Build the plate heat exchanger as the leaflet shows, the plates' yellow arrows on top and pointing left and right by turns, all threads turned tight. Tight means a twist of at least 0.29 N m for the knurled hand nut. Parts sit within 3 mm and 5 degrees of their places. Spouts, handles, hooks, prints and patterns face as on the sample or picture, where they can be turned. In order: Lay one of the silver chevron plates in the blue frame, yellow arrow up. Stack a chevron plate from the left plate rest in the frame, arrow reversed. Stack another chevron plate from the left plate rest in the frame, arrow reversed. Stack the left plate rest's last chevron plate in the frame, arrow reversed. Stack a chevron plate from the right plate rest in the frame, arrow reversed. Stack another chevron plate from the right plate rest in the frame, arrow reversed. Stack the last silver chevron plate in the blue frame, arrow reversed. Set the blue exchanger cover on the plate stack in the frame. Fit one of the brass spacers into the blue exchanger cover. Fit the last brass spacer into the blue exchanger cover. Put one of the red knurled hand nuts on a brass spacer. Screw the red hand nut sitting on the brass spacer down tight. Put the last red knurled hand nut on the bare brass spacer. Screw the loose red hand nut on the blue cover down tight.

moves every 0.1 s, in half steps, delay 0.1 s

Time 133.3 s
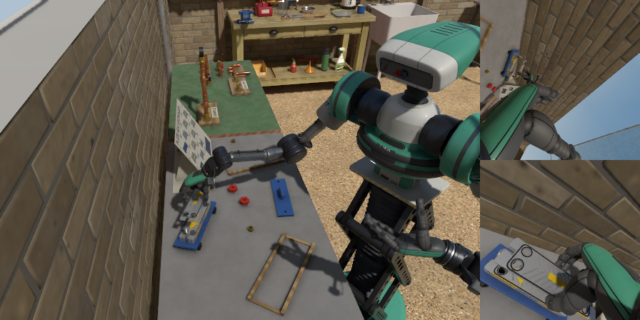C536 R454726502499600501402499521052t516513625i524579625m506579625r490542556l478542551e546698546 L583646400454423545583445492096t515512623i521394624m504394625r487393622l472396602e688704425

R496520488
R500514497
hold
hold
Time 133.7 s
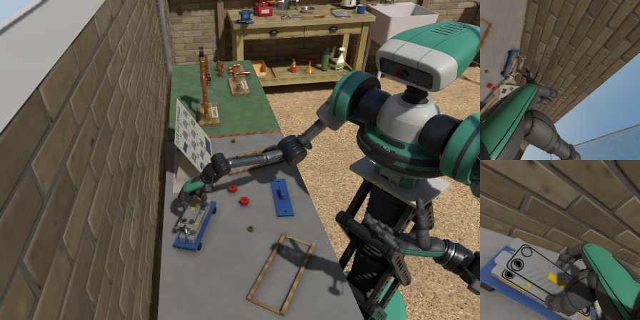C536 R453730500499600500402499521052t516512625i524579625m506579625r490542556l478542551e546698543 L583646400454423545583446492096t515512623i521394624m504394625r487393622l472396602e688704425

hold
R500502500502502499500
R498504501
R498504501
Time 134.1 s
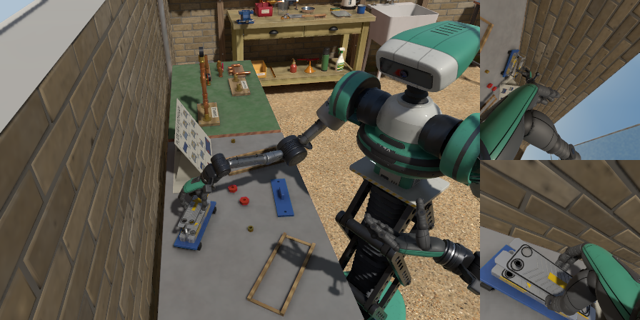C536 R453730500500600501402500522052t516512625i524579625m506579625r490542556l478542551e546698543 L583646400454423545583446492096t515512623i521394624m504394625r487393622l472396602e688704425

R498506501502500499500
hold
R500504500
R500506500
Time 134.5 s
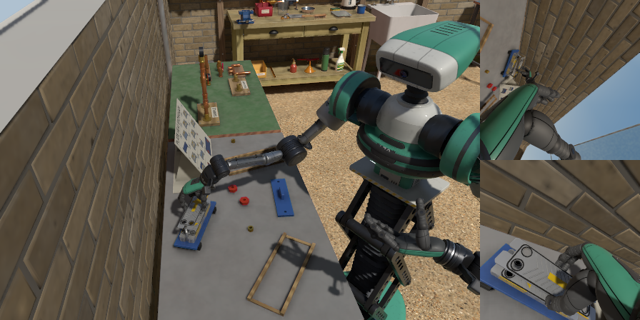C536 R453731500500600501402500522052t516512625i524579625m506579625r490542556l478542551e546698542 L583646400454423545583446492096t515512623i521394624m504394625r487393622l472396602e688704425

R500510500
R500508500
R500506500
hold
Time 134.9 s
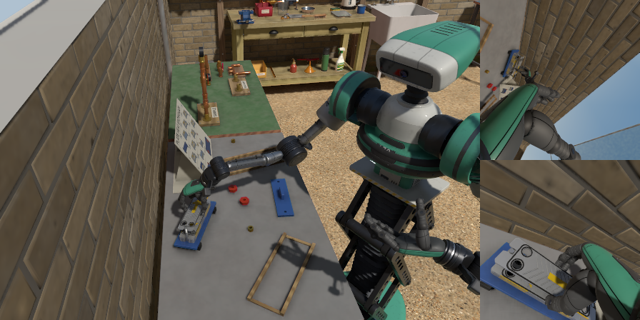C536 R453733500500600501402500522052t516512625i524579625m506579625r490542556l478542551e546698542 L583646400454423545583446492096t515512623i521394624m504394625r487393622l472396602e688704425

hold
hold
R501506502
R501514502
R500526500
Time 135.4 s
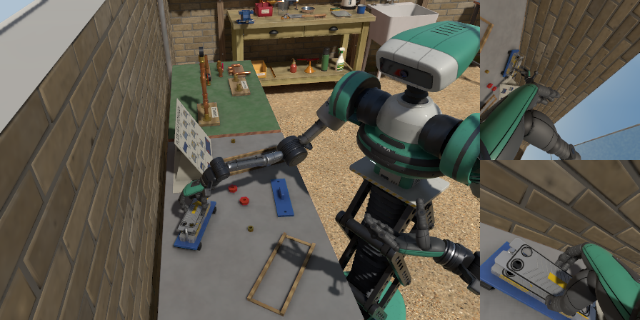C536 R453734500500600501402500522052t516512625i524579625m506579625r490542556l478542551e546698542 L583646400454423545583446492096t515512623i521394624m504394625r487393622l472396602e688704425

R500532500
R502532499
R502526499
R500518500
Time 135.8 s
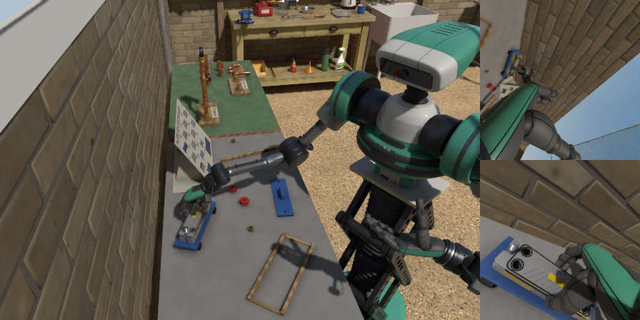C536 R453741500500600501402500522052t516512625i524579625m506579625r490542556l478542551e547699542 L583646400454423545583445492096t515512623i521394624m504394625r487393622l472396602e688704425

R500510500
hold
hold
hold
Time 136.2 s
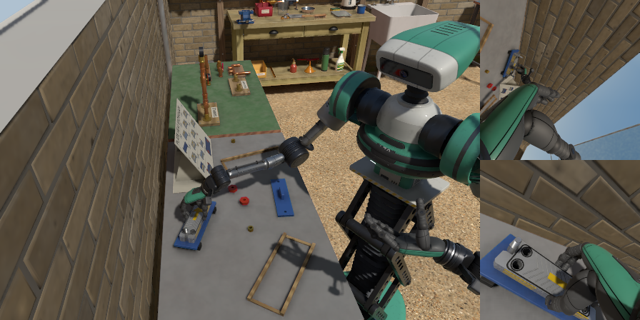C536 R453742500500600501402500522052t516513625i524579625m506579625r490542556l478542551e547699542 L583646400454423545583446492096t515512623i521394624m504394625r487393622l472396602e688704425

Rt500506500i500497500m500497500
Rt501500500i500500501m500499500
Rt500499500i500501500m500501500
Rt500499500i500502500m500502500
Rt500498500i500502500m500502500
R501500502t500497500i500503500m500503500
Rt500495500i500506500m500506500r500500503l501499503
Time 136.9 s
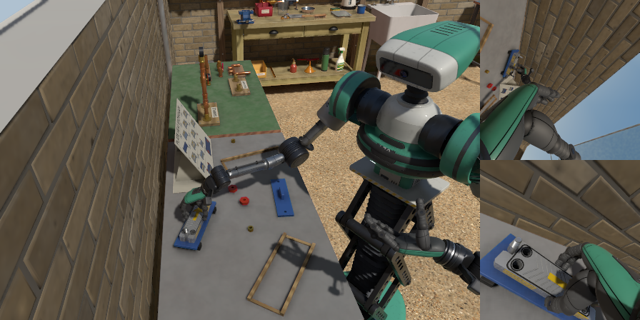C536 R453743500500600501402500522056t516510625i524581626m506581626r490542556l478542551e547699542 L583646400454423545583446492096t515512623i521394624m504394625r487393622l472396602e688704425

Rt500497500r500499504l500499503
Rr500497505l501498506
Rr500499505l500499504
Rr500499504l500500503
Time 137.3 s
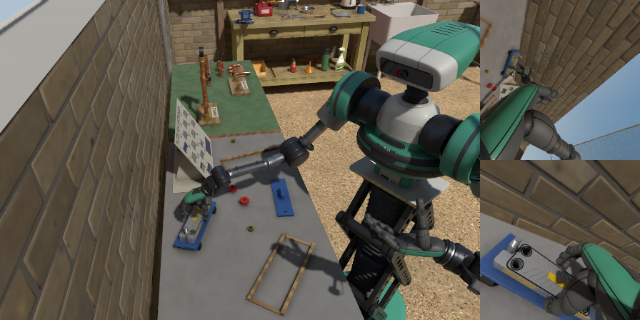C536 R453743500500600501402500522065t516506625i524587626m506586626r490541559l478541553e548700542 L583646400454423545583446492096t515512623i521394624m504394625r487393622l472396602e688704425

Rr500501503l500500502
Rt499500500r500500502
Rr500500502
Rl500500501
hold
R500496500
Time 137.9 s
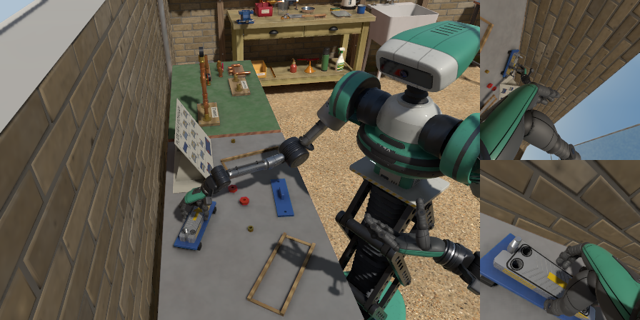C536 R453743500500600501402500522066t515506625i524587626m506587626r490540566l478540559e548700542 L583646400454423545583446492096t515512623i521394624m504394625r487393622l472396602e688704425

R500488500l501499501
R500472500
R498454501
R501442504500498500500e488490510
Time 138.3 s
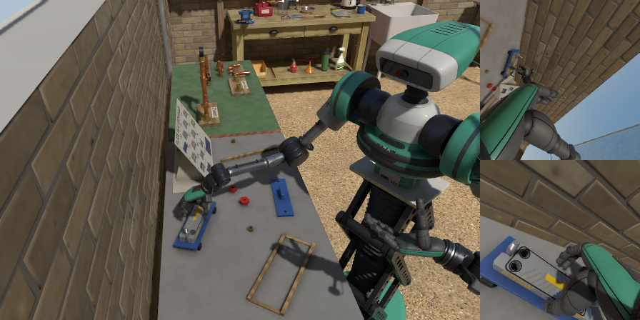C536 R453739500500600501402500522066t515506625i524587626m506587626r490540566l479539560e547699542 L583646400454423545583446492096t515512623i521394624m504394625r487393622l472396602e688704425

R505434506500494500500e488490517
R517440515500486500500
R530454524500474500500
R547474539500460497500
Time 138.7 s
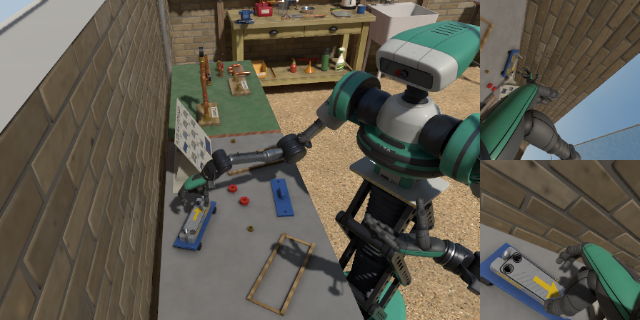C536 R454728501500600501401499517066t515506625i524587626m506587626r490540566l479539560e546698545 L583646400454423545583446492096t515512623i521394624m504394625r487393622l472396602e688704425

R563488549500446497500
R577496554499440498500
R584500553499436498500
R591500552499436498500
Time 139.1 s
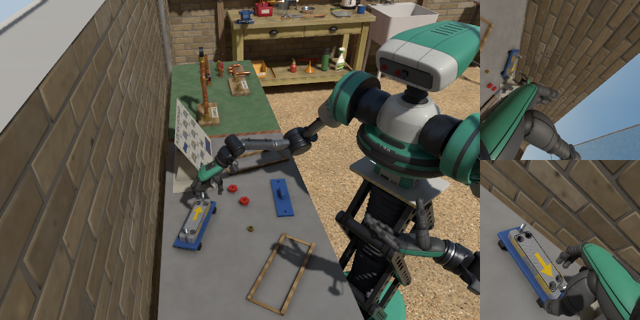C536 R469724512500600501403500477066t515506625i524587626m506587626r490540566l479539560e554701564 L583646400454423545583446492096t515512623i521394624m504394625r487393622l472396602e688704425

R596500548499436498500
R600500547499438498500
R602500546499438498500
R603500545500440497500
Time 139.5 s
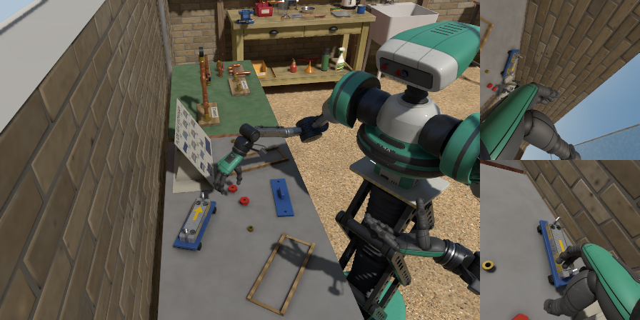C536 R489723522499600500422500437066t515506625i524587626m506587626r490540566l479539560e569699583 L583646400454423545583446492096t515512623i521394624m504394625r487393622l472396602e688704425

R603502545500442497500
R604502542500444497500e576486536
R604502542500444497500e577486528
R604502542499444496500
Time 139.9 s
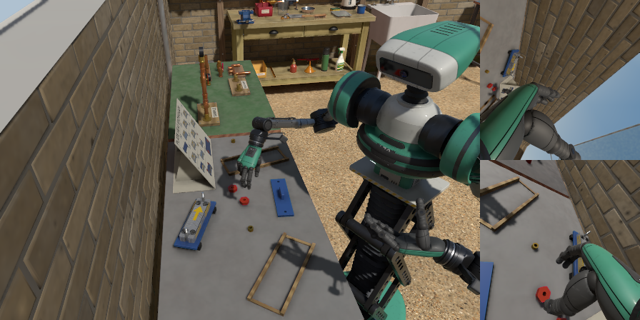C536 R507723529499600500450500413066t515506625i524587626m506587626r490540566l479539560e585695594 L583646400454423545583446492096t515512623i521394624m504394625r487393622l472396602e688704424

R605502541499446496500
R598506539500450497500
R586512533500456497500
R565524527500466497500
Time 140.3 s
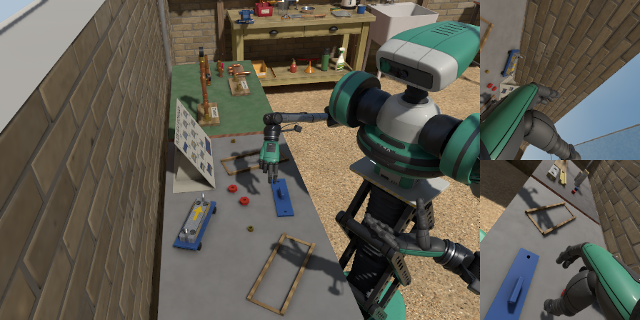C536 R531723538500600500491500400066t515506625i524587626m506587626r490540566l479539560e601691599 L583646400454423545584446492096t515512623i521394624m504394625r487393622l472396602e688704425

R544538519500478497500
R523550510500488497500
R508556504
R501556502
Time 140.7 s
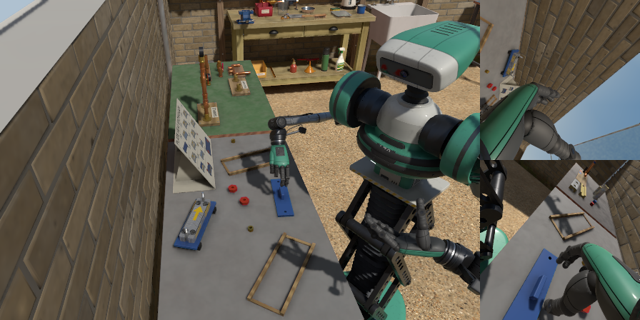C536 R539732541501600500505500400066t515506625i524587626m506587626r490540566l479539560e608689599 L583646400454423545584446492096t515512623i521394624m504394625r487393622l472396602e688704425

R501550502
R500540500
R500526500
R500514500
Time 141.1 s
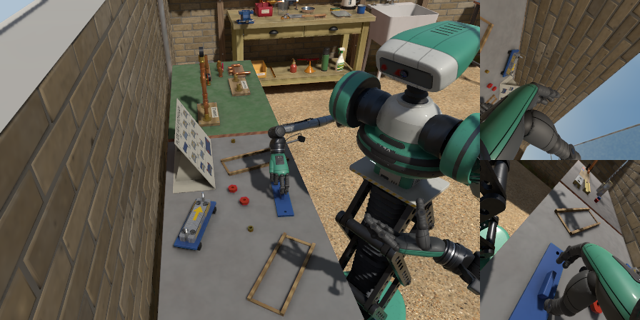C536 R539741542501600500505500400066t515506625i524587626m506587626r490540566l479539560e609690598 L583646400454423545583446492096t515512623i521394624m504394625r487393622l472396602e688704425

hold
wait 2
Ri499501500
Rt500496500i497506500m499488496
Rt500489500i495512500m499469482
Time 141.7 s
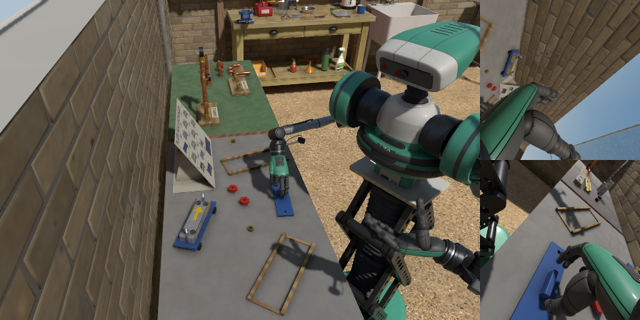C536 R539742542501600500505500400066t515506625i524587626m506587626r490540566l479539560e610690598 L583646400454423545583446492096t515512623i521394624m504394625r487393622l472396602e688704425

Rt500484499i493515499m499462463
Rt500486498i494512498m500472460
Ri498506498m500489471
Ri498502499m501497486
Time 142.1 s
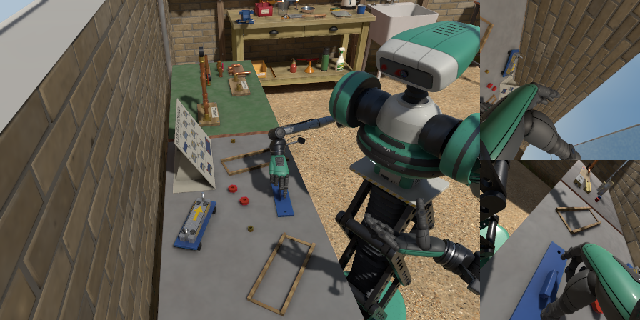C536 R539742542501600500505500400070t515491624i517604624m505547590r490540566l479539560e610690598 L583646400454423545583446492096t515512623i521394624m504394625r487393622l472396602e688704425

Rm501499493
Ri499503499
hold
hold
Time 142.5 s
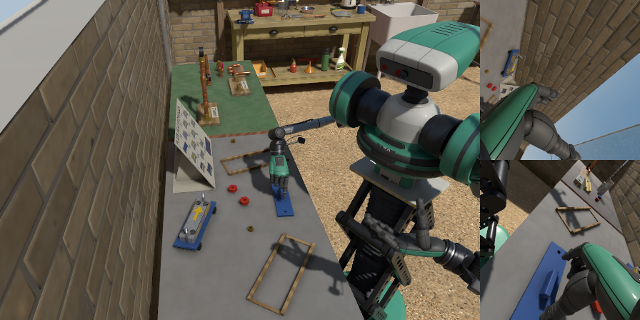C536 R539742542501600500505500400071t515488623i515603625m506544575r490540566l479539560e610690598 L583646400454423545583446492096t515512623i521394624m504394625r487393622l472396602e688704425

hold
R500502500t501509502i500494502
R500506500i500489502
R500512500t500508501i500488501
R500518500t500505500i500496500
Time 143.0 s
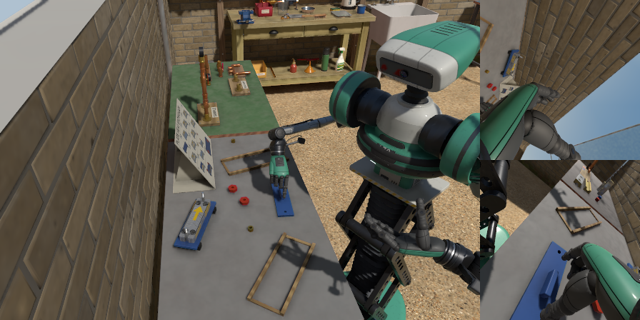C536 R539743542501600500505500400062t515494625i515599626m506544574r490540566l479539560e610690598 L583646400454423545583446492096t515512623i521394624m504394625r487393622l472396602e688704425

R500522500i500497500
R500522500t500504500i500498500
R500522500t500501500i500498500
R500518500t500506500i500495500m500500498r500500499l500501499
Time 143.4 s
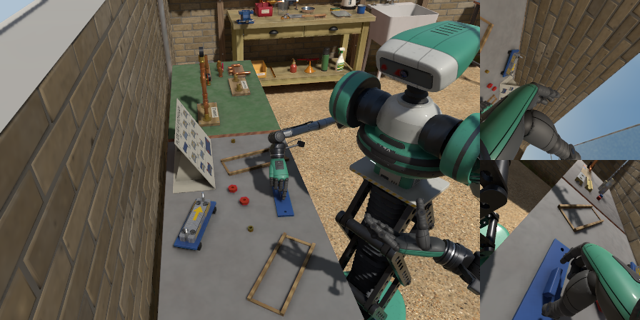C536 R539747542501600500505500400054t515499625i515593626m506544574r490540566l479539560e610691597 L583646400454423545583446492096t515512623i521394624m504394625r487393622l472396602e688704425

R500514500t499500500i500501500m500499500r499500500l500501500
R500508500t500504500i500496500m500500499r500500499l500500499
Rt500499500i500502500m500500501r500500501l500500501
hold
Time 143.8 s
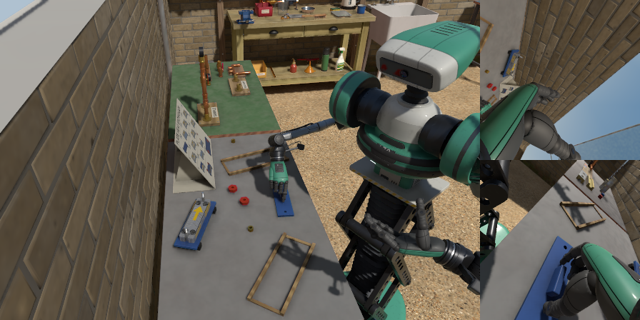C536 R539750542501600500505500400049t515502625i515590626m506543574r490540566l479539559e609692596 L583646400454423545583446492096t515512623i521394624m504394625r487393622l472396602e688704425

hold
Rt500504500i500497500
Rt500504500
hold
Rt500503500i500497500
Rt500503500i500497500
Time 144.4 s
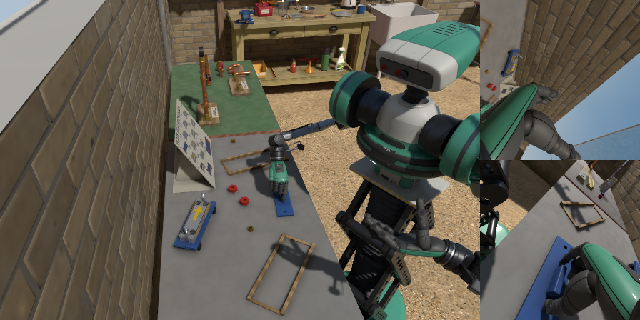C536 R539750542501600500505500400046t515506625i515588626m506543574r490540567l479539560e609692596 L583646400454423545583446492096t515512623i521394624m504394625r487393622l472396602e688704425

Rt500503500i500497500
Rt500503500i500497500
Rt500503500i500497500
Rt500503500i500496500
Rt500503500i500496500
Rt500503500i500496500
Rt500503500i500495500
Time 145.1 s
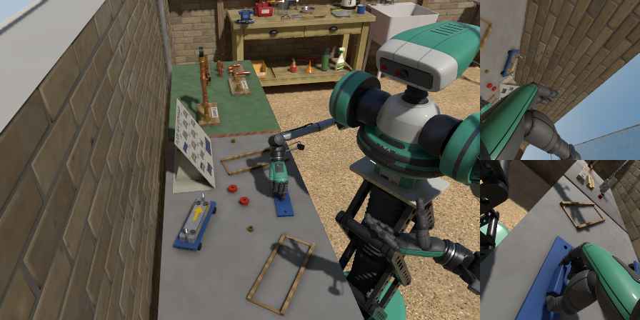C536 R539750542501600500505500400035t515512625i515581626m506543574r490540567l479539560e609692596 L583646400454423545583446492096t515512623i521394624m504394625r487393622l472396602e688704425

Rt500503500i500500499
Rt500500499i500499500
Rt501517497i502482497m500500498r500500498l500500498
Rt503534492i504465491m500500497r500500497
Rt504545485i506454482m500500497r500500497l501500497
Rm500500497r500500497
Rt504546483i506454481m500500497r500500497l501501498
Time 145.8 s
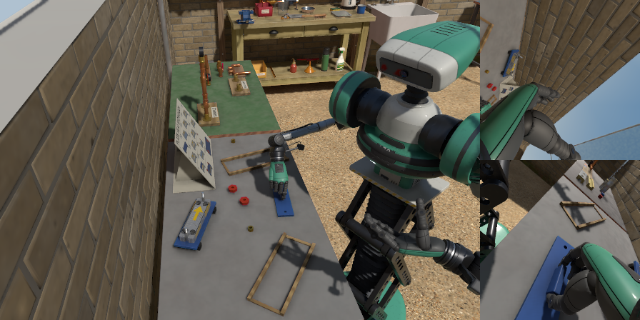C536 R539750542501600500505500400030t515516624i516578625m506544572r490540564l479539558e609692596 L583646400454423545583446492096t515512623i521394624m504394625r487393622l472396602e688704425

Rm500500497r500500497l500500498
Rm500500497r500500497l500500498
hold
Rm500500497r500501497l500501498
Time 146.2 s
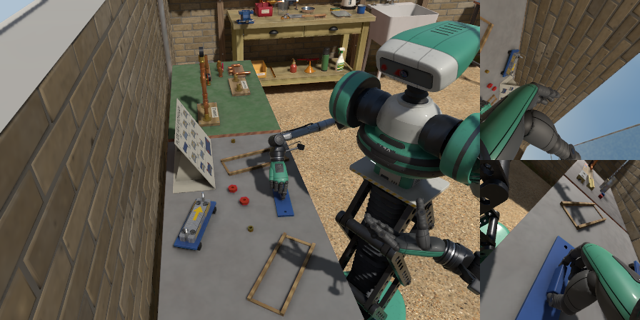C536 R539750542501600500505500400030t515517624i515579625m506544567r490540560l479540555e609692596 L583646400454423545583446492096t515512623i521394624m504394625r487393622l472396602e688704425

R499494498
R499486498m500500497r500501498l500501498
R499472498500500500500
R500450497m500501498r499501498l500501498
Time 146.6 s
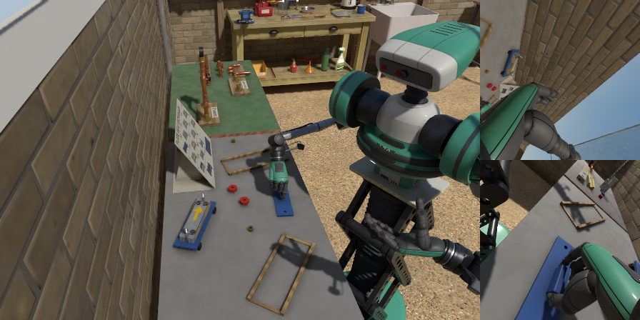C536 R539750542502600500505500400030t515517624i515579625m506544564r490541558l478541553e609692597 L583646400454423545583445492096t515512623i521394624m504394625r487393622l472396602e688704425

R500430497
R502412499
R500406497r500502499
R500410497
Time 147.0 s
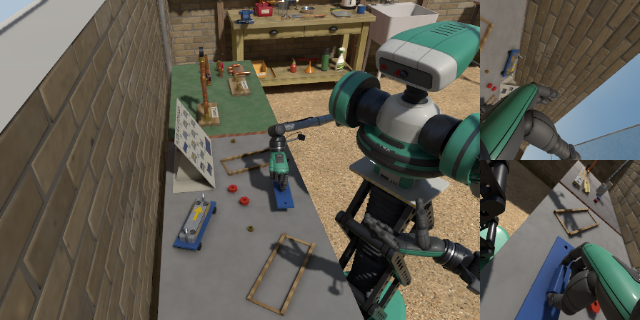C536 R539736542501600500505500400030t515517624i515579625m506545563r490542556l478542551e609689598 L583646400454423545583445492096t515512623i521394624m504394625r487393622l472396602e688704424

R492420493
R480430488500502500500
R460446479500504500500
R438464471500506500500
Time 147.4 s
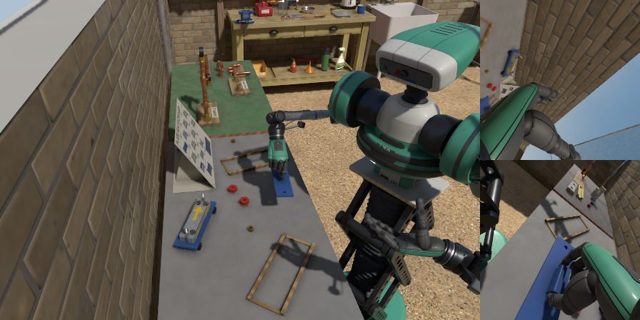C536 R536722540501600500504500400030t515517624i515579625m506545563r490543555l478542551e605688601 L583646400454423545583445492096t515512623i521394624m504394625r487393622l472396602e688704425

R420478462500508500500
R409488455500510500500
R404492452498510501500
R403492453500510503500
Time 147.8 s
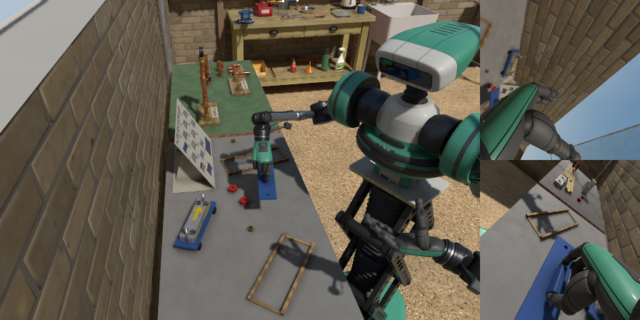C536 R519720532502600500499501400030t515517624i515579625m506545563r490543555l478542551e586689600 L583646400454424545583445492096t515512623i521394624m504394625r487393622l472396602e688704425

R403490453500510503500
R403490453500510503500
R404488452498510501500
R403488453498510501500e417488451
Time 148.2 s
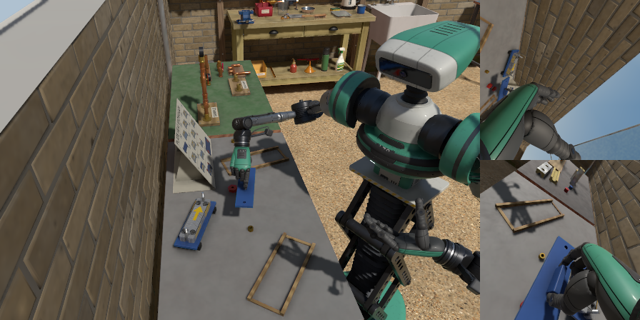C536 R501720523502600501493501400030t515517624i515579625m506545563r490543555l478542551e564685596 L583646400454424545583445492096t515512623i521394624m504394625r487393622l472396602e688704425

R401488451498510504500e424494441
R401490451498510504500
R403488450498510504500
R403488450500510503500
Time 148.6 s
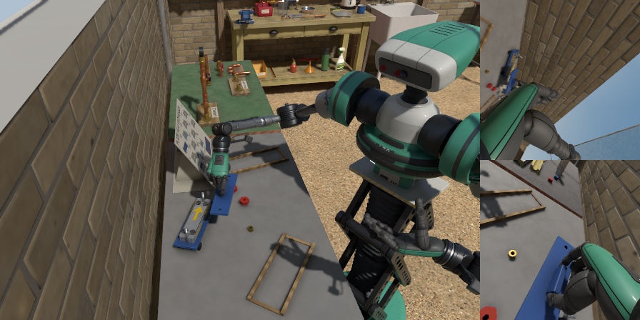C536 R478720513503600501485501401030t515517624i515579625m506545563r490543555l478542551e548683584 L583646400454424545583445492096t515512623i521394624m504394625r487393622l472396602e688704425

R407488452500508503500
R414492454498508504500
R428498458498506504500
R446504469500504503500
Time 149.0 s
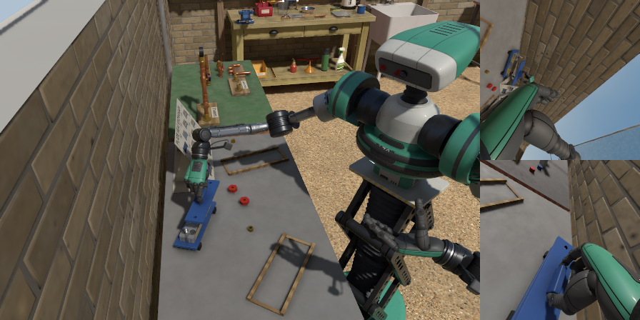C536 R461721504503600500480501402030t515517624i514579625m506545563r490543555l478542551e536681566 L583646400454424545583445492096t515512623i521394624m504394625r487393622l472396602e688704425

R468506480500502503500
R487504487
R499500493
hold
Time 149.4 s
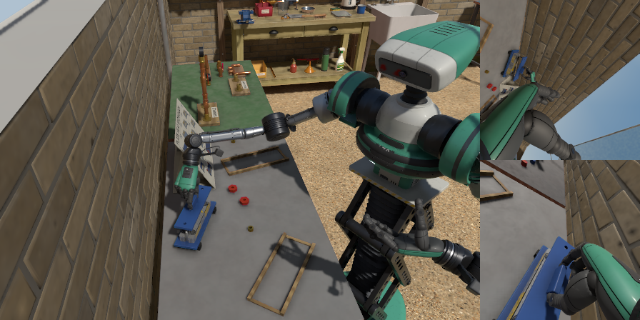C536 R453724500502600500477501403030t515517624i514579625m506545563r490543555l478542551e531679555 L583646400454424545583445492096t515512623i521394624m504394625r487393622l472396602e688704425

hold
hold
hold
hold
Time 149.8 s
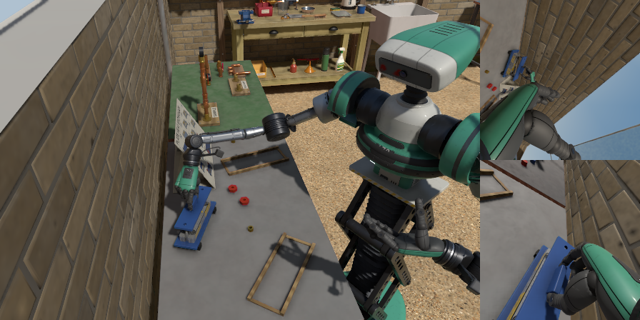C536 R453724500502600500478500403030t515517624i514579625m506545563r490543555l478542551e531679555 L583646400454424545583445492096t515512623i521394624m504394625r487393622l472396602e688704425

hold
R504486499
hold
hold
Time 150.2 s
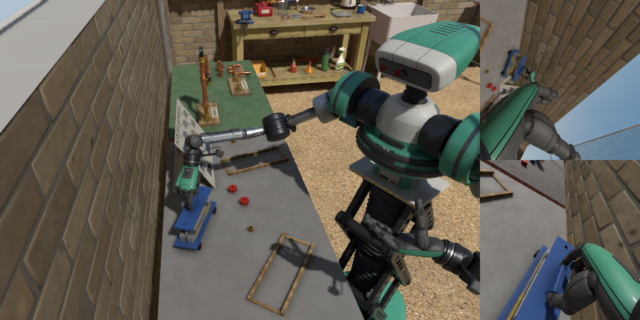C536 R453724499502600500478500403030t515517624i514579625m506545563r490543555l478542551e531679555 L583646400454424545583445492096t515512623i521394624m504394625r487393622l472396602e688704425

hold
R501492502
R501494502
R501496502
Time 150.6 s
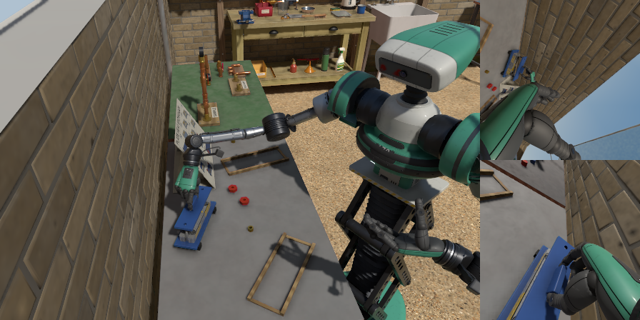C536 R453724500502600500478500403030t515517624i514579625m506545563r490543555l478542551e531679555 L583646400454424545583445492096t515512623i521394624m504394625r487393622l472396602e688704425

R503498500500498500500
R503498500t503544483i507453481
R502494499
R502494499
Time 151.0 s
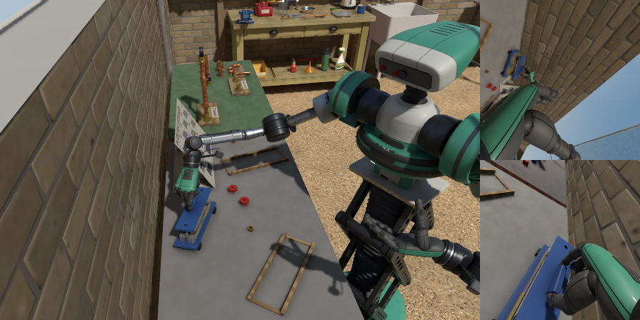C536 R453726500502600500478501402030t514517624i515579625m506545563r490543555l478542551e531679555 L583646400454424545583445492096t515512623i521394624m504394625r487393622l472396602e688704425

R503496500
R503498500
R503498500
Rt507544484
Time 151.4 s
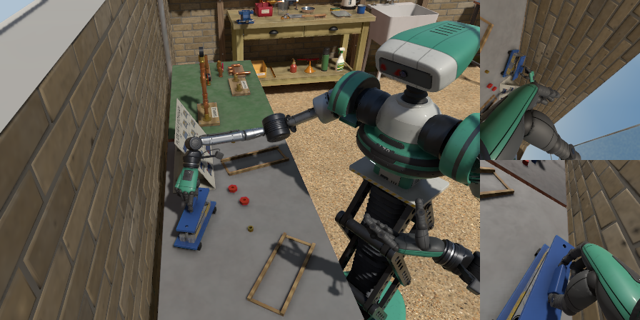C536 R453727500502600500478500402030t512517624i516579625m506545563r490543555l478542551e531679554 L583646400454424545583445492096t515512623i521394624m504394625r487393622l472396602e688704425

hold
hold
R503498500500504500500
R503498500500508500500
R503498500500508500500
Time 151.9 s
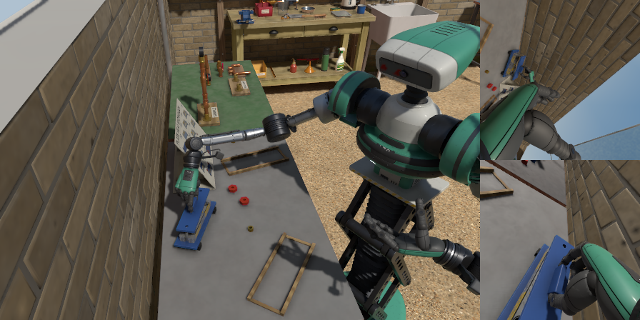C536 R453727500502600500477500403030t512517624i516579625m506545563r490543555l478542551e531679555 L583646400454423545583445492096t515512623i521394624m504394625r487393622l472396602e688704425

R503498500500508500500
Rt509544484
hold
hold
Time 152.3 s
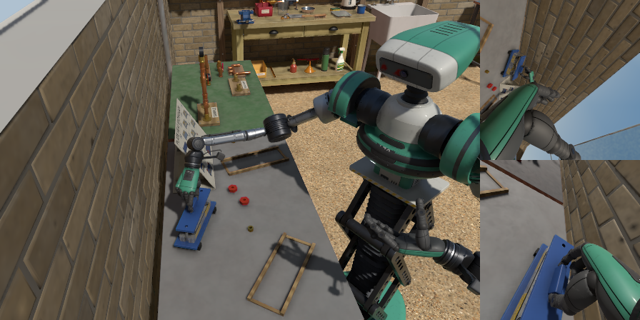C536 R453727500502600500473500404030t512517624i516579625m506545563r490543555l478542551e532680556 L583646400454423545583445492096t515512623i521394624m504394625r487393622l472396602e688704425

hold
hold
R498496501500502500500
R497484500498504501500
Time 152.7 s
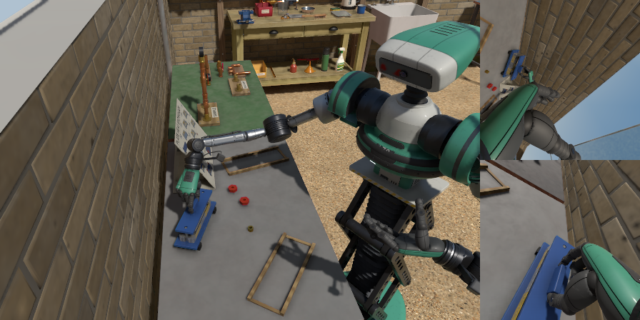C536 R453729500502600500473501404030t514517624i516579625m506545563r490543555l478542551e532681556 L583646400454424545583445492096t515512623i521394624m504394625r487393622l472396602e688704425

hold
R501484502500504503500
R498486501t508544483
R498490501500502500500
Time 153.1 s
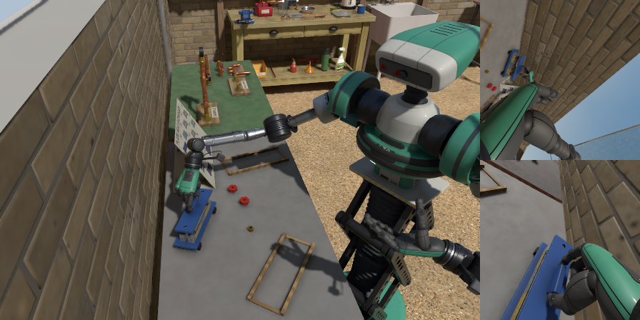C536 R453728500501600500471500404030t514517624i517579625m506545563r490543555l478542551e533681556 L583646400454423545583445492096t515512623i521394624m504394625r487393622l472396602e688704424

R500490500
R502490499
R503488497
R504488499
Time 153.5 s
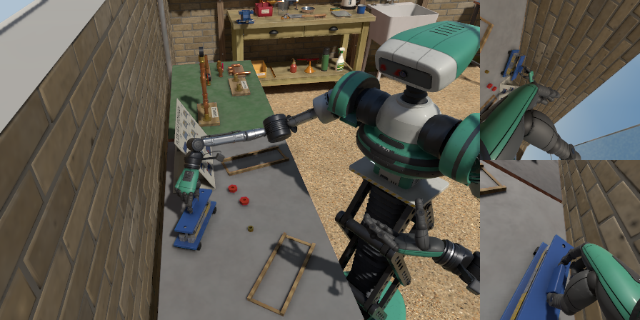C536 R453728500502600500471501404030t515517624i517579625m506545563r490543555l478542551e532680556 L583646400454424545583445492096t515512623i521394624m504394625r487393622l472396602e688704424

hold
R503490503
hold
hold
